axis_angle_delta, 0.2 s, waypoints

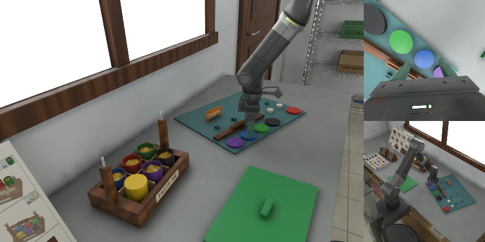R 543 -37 45, 0 0 -100, -42 91 0, 76. Base. Camera 299 759 526, 50 -73 -48, -84 -54 -5

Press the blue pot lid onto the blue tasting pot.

position: 0.0 0.0 -0.2
base: 0.0 0.1 0.0
